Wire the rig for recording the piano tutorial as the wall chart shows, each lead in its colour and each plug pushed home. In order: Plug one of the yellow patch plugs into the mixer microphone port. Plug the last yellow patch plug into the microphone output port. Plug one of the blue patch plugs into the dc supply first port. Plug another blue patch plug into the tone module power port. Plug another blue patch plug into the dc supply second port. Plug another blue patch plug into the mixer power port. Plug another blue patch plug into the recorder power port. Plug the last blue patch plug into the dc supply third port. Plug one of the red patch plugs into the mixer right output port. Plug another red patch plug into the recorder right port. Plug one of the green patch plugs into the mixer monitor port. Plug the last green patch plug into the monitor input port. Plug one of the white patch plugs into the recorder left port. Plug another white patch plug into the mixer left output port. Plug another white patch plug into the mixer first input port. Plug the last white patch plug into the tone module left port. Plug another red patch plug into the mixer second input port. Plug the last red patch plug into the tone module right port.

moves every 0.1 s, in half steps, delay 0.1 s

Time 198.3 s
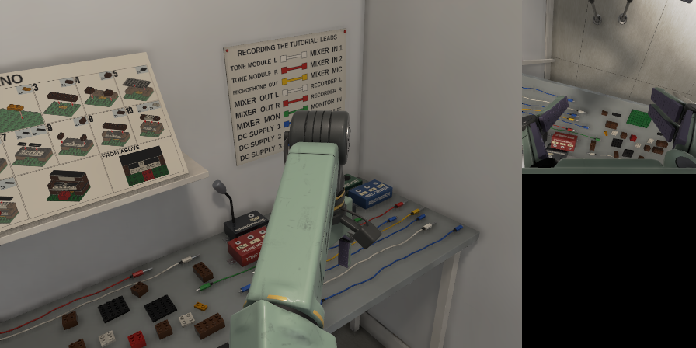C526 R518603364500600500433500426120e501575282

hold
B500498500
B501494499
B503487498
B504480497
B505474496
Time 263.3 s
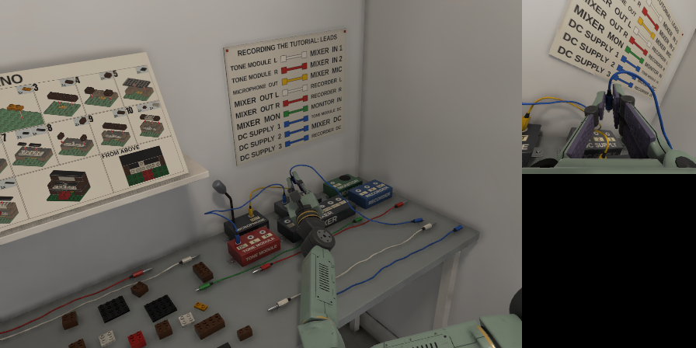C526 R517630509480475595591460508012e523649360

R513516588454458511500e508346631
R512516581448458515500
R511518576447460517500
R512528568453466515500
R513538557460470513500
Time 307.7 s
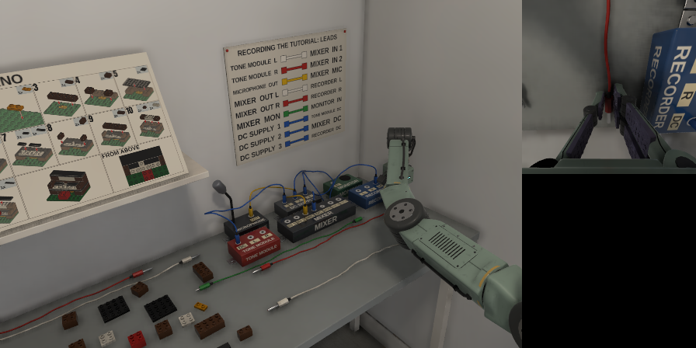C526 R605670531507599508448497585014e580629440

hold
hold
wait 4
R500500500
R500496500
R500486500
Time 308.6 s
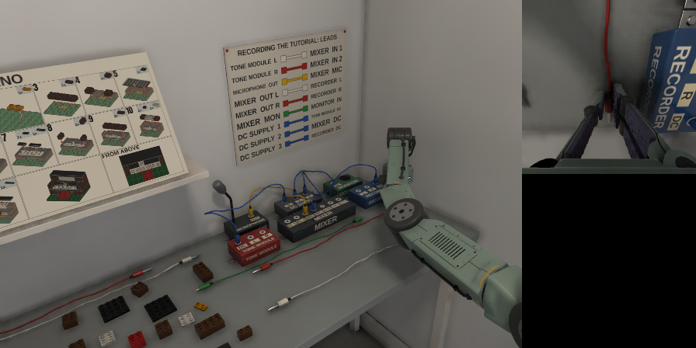C526 R604670531507599509448496585013e580629440

R500468500
R500450500e503464503
R498428499503502503500
R494410500505504509500
R485408500514508519500
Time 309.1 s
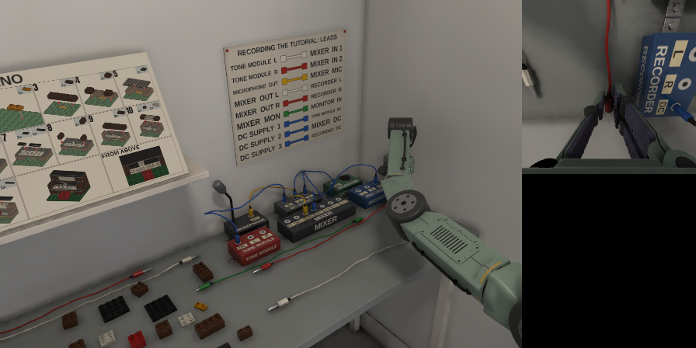C526 R604660531506599509449495586013e580622441

R473418502522512531500
R462436503532518544500
R455448503535522550500
R454458502537522550500e430496466
R452460501537522552500e429490462
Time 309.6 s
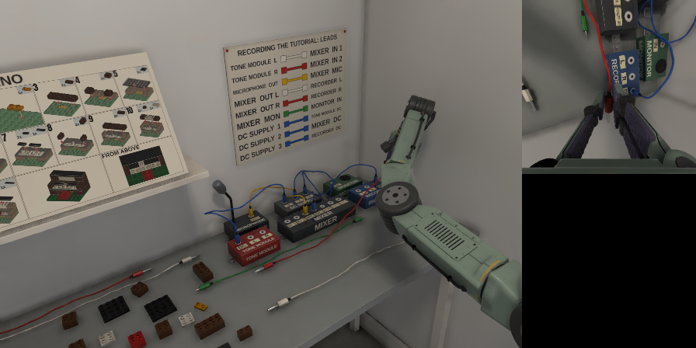C526 R597640532480593532466463586013e571616437

R452464501535524552500e434490461
R447464502533526555500e435488458
R445472501524526556500
R445476501514526560500
R444480500501526564500
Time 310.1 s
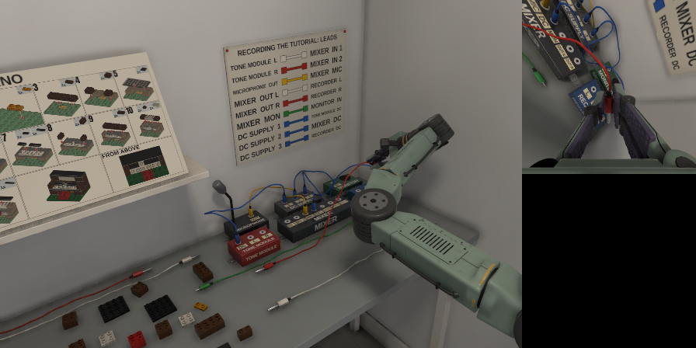C526 R583631532452560564512432572013e554613427

R444486500493524564500
R445494501489524563500
R448502500490524561500e471468466
R449508498489522563500e474464465
R449514498489522563500
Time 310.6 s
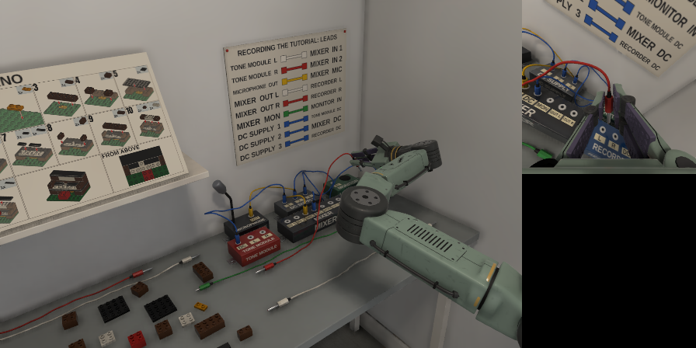C526 R569628533442531575562457565013e545605418

R454526500489522558500
R463538500491518548500
R477552497493512532500
R486562496497506518500
R494558498
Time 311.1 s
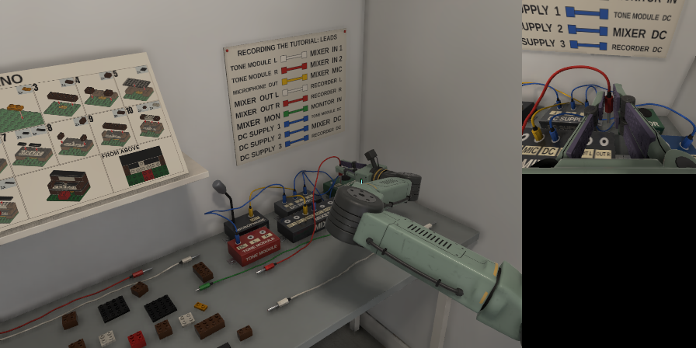C526 R558636532446512583584497555013e540602412

R500546500
R503528499500500500500
R501516498
hold
hold
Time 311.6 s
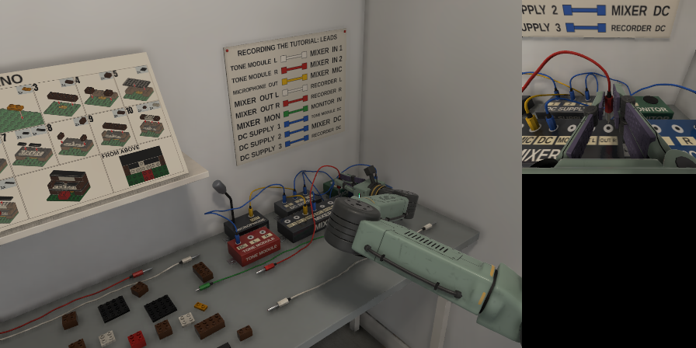C526 R558646532446510584584500554013e540609413

hold
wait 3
R500502500
R500508500
R500512500503502499500
R498512499
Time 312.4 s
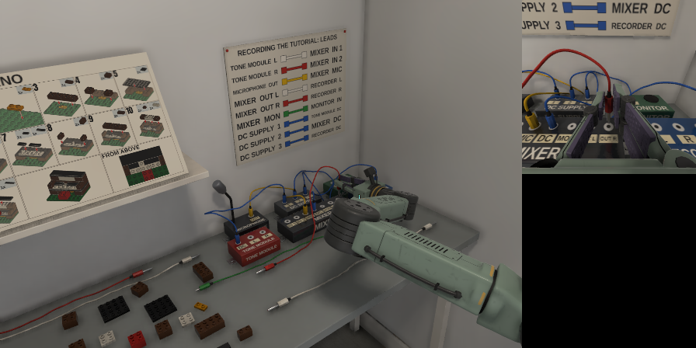C526 R558647532446510584584500554013e539609413

R498512499
R500512500e503500503
R499510502
R499508502
R500510500
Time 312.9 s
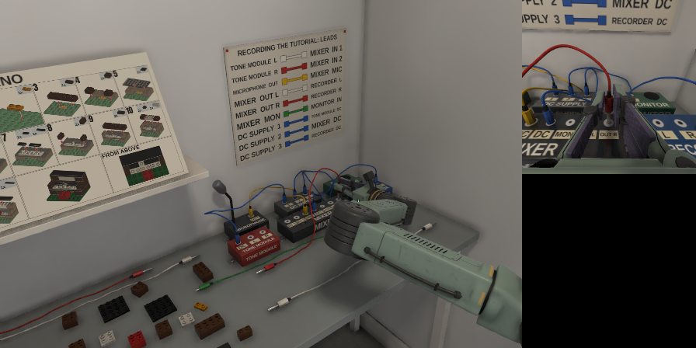C526 R557650532447509584585499553013e539610413

R500512500
R500510500
R500510500
R501512498
R500514500
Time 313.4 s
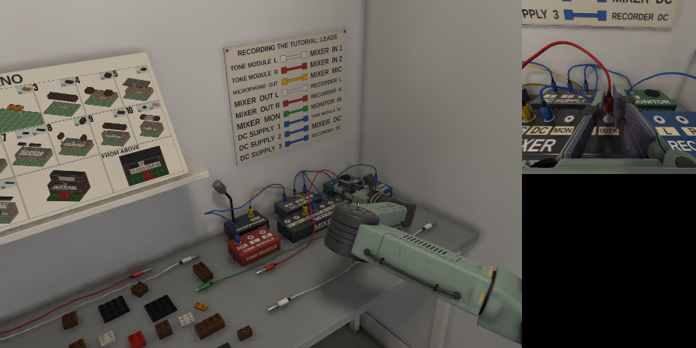C526 R558653532447509584585499553013e540612413

R500516500500500500500
R500518500
R500514500
R498516499
R498520499496500498500
